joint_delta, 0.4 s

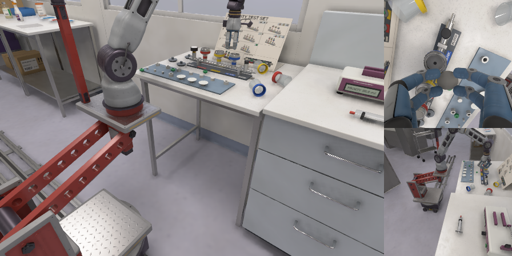R joints 20 29 87 0 65 137, 859 -206 1005, -1 0 -100, -92 -39 1, 21, tips 18 -20 130, 18 17 130, -18 17 130, -18 -18 130. Torso joints 354. Base. Camera -240 -769 1316, 67 50 -55, 60 -80 0

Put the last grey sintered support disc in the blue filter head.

R494558439501502505485t500501499i500497499m500497499r500503499
